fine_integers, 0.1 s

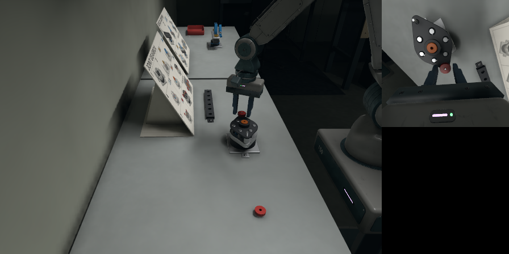R 421 -165 93, 1 0 -100, 91 -40 0, 36. Camera 572 650 563, 2 -84 -55, -100 -2 -1
42121,-16482,9339,26318,17131,101,3648

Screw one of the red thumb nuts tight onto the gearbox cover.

42134,-16473,9255,25145,18819,101,3648
